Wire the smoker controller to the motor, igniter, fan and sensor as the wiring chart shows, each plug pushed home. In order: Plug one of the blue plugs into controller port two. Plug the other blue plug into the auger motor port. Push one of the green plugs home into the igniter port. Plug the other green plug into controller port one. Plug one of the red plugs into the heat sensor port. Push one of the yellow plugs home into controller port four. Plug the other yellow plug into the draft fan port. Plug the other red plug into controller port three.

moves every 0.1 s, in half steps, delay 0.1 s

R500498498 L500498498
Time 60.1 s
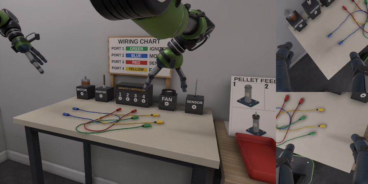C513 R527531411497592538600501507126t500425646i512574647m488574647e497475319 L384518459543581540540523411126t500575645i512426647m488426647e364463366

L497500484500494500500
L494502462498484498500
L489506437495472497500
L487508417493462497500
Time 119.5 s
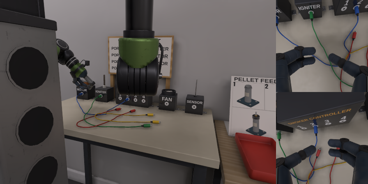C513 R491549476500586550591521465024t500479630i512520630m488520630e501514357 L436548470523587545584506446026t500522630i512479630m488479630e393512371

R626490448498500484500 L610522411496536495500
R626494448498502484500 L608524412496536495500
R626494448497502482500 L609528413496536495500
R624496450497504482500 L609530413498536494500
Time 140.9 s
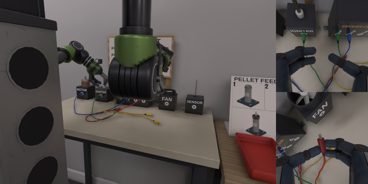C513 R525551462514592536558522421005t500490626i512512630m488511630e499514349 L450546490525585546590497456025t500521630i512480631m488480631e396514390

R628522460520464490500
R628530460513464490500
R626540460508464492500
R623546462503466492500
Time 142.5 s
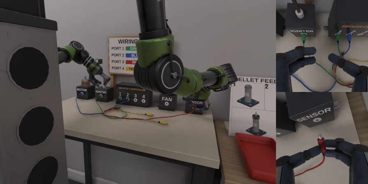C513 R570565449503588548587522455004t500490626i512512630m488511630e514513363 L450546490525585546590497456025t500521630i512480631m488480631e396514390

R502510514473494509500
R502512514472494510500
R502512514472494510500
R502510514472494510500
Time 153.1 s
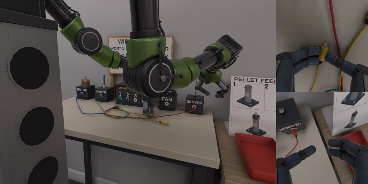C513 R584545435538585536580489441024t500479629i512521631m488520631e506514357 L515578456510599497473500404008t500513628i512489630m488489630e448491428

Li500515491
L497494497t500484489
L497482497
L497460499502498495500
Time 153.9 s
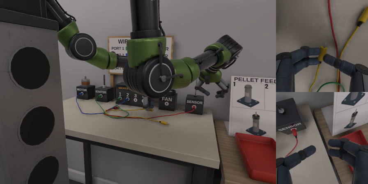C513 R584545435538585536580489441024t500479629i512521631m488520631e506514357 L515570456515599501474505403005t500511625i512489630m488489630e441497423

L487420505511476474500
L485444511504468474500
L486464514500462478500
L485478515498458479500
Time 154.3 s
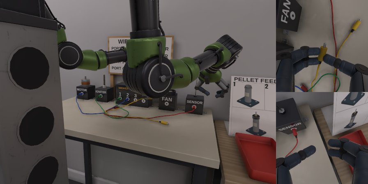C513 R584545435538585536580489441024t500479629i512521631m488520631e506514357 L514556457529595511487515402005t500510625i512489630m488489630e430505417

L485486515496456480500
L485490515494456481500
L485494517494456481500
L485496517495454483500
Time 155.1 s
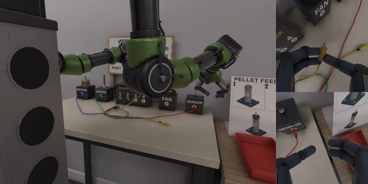C513 R584545435538585536580489441024t500479629i512521631m488520631e506514357 L510553463539589524539508408005t500510625i512489631m488489630e416511409

L486512514495452489500
L487514516496452491500
L487516516497452493500
L487520516497452493500
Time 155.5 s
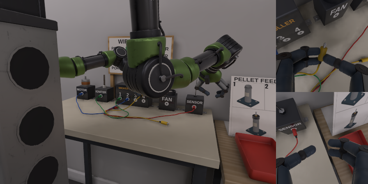C513 R584545435538585536580489441024t500479629i512521631m488520631e506514357 L508555466537587532563502422005t500510625i512489631m488489630e411512405

L487522516498452494500
L489524515498452494500
L489524515498452494500
L488524514498452494500
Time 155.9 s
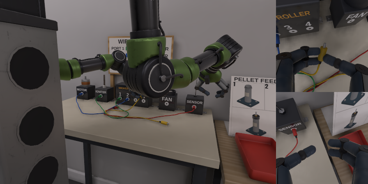C513 R584545435538585536580489441024t500479629i512521631m488520631e506514357 L506559469530587540582498443005t500510625i512489631m488489630e408513402

L489524515498452496500
L489522515498458496500
L492518512498466496500
L494512507499476498500
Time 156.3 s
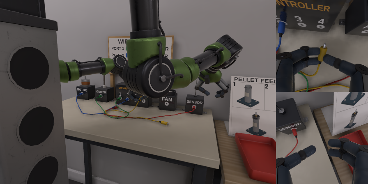C513 R584545435538585536580489441024t500479629i512521631m488520631e506514357 L504563472520587545594496467005t500510625i512489631m488489630e408513400

L494506502499486498500
hold
hold
hold
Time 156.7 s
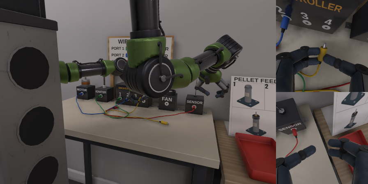C513 R584545435538585536580489441024t500479629i512521631m488520631e506514357 L504565473516587546597494477005t500510625i512489631m488489630e408513400

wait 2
L502502504493498503500
L501504508483498507500
L504508514475496508500
L504510516472496510500
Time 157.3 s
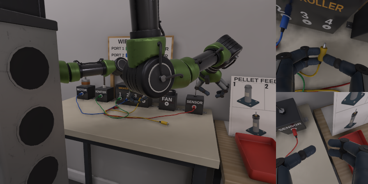C513 R584545435538585536580489441024t500479629i512521631m488520631e506514357 L504565474514589543598495478005t500510625i512489631m488489630e409513401

L504510516472496510500
L504510516472496510500
L504510516472496510500
L504510516472496510500
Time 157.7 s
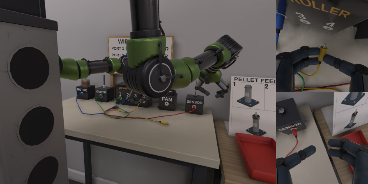C513 R584545435538585536580489441024t500479629i512521631m488520631e506514357 L505567476508595529598497481005t500510625i512489631m488489630e416511408

L505510517473498509500
L506508519475498508500
L506506519483498505500
L505502522
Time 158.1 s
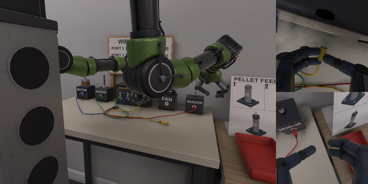C513 R584545435538585536580489441024t500479629i512521631m488520631e506514357 L506570479503599513599500483005t500510625i512489631m488489630e423507416

L506500519
L506498519498500501500
L507496521
L506496524
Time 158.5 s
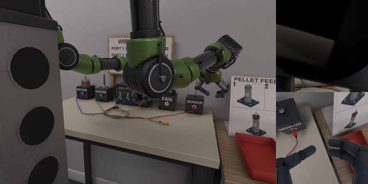C513 R584545435538585536580489441024t500479629i512521631m488520631e506514357 L507570482501600509599500484005t500510625i512489631m488489630e426505420

L506496524
L507494527
L506492526t500486491m500515491
L505492522
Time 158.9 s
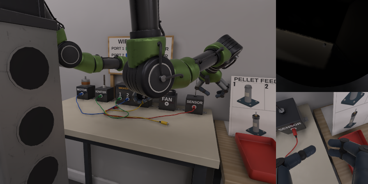C513 R584545435538585537580489441024t500479629i512521631m488520631e506514357 L508570484500600508599501484004t500509625i512489631m488489630e429503423

L502494516
L502496510
L500496504
L498496501
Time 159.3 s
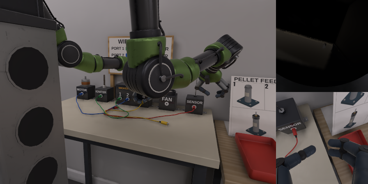C513 R584545435538585537580489441024t500479629i512521631m488520631e507514357 L508570484501600508599501484004t500509625i512489631m488489630e429503423

hold
hold
hold
L498500501
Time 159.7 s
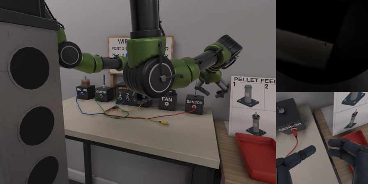C513 R584545435538585536580489441024t500479629i512521631m488520631e507514358 L508570484501600509599501484004t500510625i512489631m488489630e428504422

L497504499
hold
hold
L500504504
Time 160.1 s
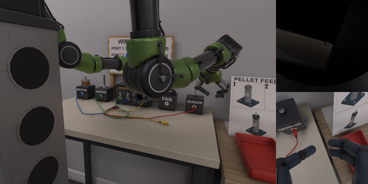C513 R584545435538585536580489441024t500479629i512521631m488520631e506514358 L508570484501600509599500484004t500510625i512489630m488490630e428504422

L500502511
L503502518
L505500522
L506500524
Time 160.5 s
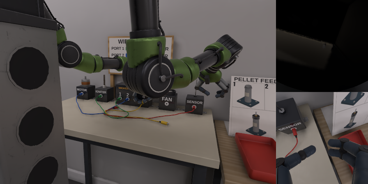C513 R584545435538585537580489441024t500479629i512521631m488520631e506514357 L508571484501600508599501484003t500510625i512489630m488490630e428503423

hold
hold
hold
L501492508
L497488499
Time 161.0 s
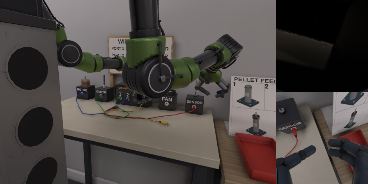C513 R584545434538585537580489441024t500479629i512521631m488520631e507514357 L508571484501600508599501484003t500510625i512489630m488490630e429503423

L497488497
L497488499
L500490504
L503490512
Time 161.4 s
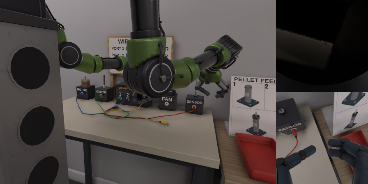C513 R584545436538585536580489441024t500479629i512521631m488520631e507514358 L508570484501600508599501484004t500510626i512489630m488490630e428504422

L504490520
L506490524
L506490526
hold
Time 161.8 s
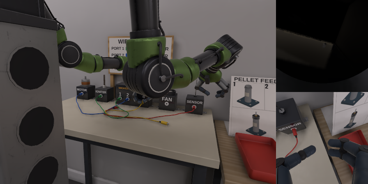C513 R584545435538585537580489441024t500479629i512521631m488520631e506514357 L508570484500600508599501484004t500510626i512489631m488490630e429503423

hold
hold
L502490510
L497492499
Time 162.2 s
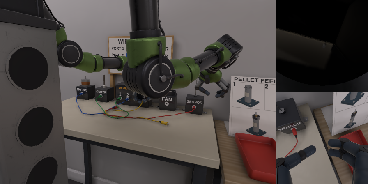C513 R584545435538585537580489441024t500479629i512521631m488520631e507514357 L508570484500600508599501483004t500510626i512489631m488490630e429503423

L497492497
L497492497
hold
hold
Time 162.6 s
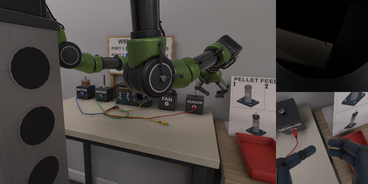C513 R584545436538585536580489441024t500479629i512521631m488520631e507514358 L508570484501600508599501484004t500510626i512489631m488490630e428504422

hold
hold
hold
L497496499t500484490i500516490
Lt500490494i500510493m500508495
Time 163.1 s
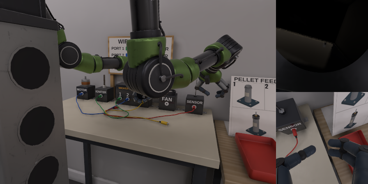C513 R584545435538585536580489441024t500479629i512521631m488520631e506514357 L508570484501600508599501484004t500510626i512489631m488490630e428504422

Lt500501500i500499498m500498499
Lt500510503i500492500m500491501
Lt500512504i500490500m500489501
Lt500511503
Lt500504501i500496500m500496500
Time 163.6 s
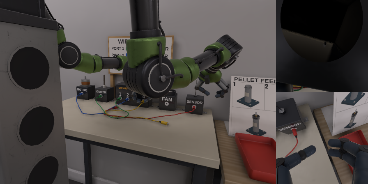C513 R584545435538585536580489441024t500479629i512521631m488520631e506514357 L507569484501600509599500484020t500519629i512482631m488482631e428504422

Lm500499500
L497494497
L495476487
L490458476504500498500
L488450466513502495500
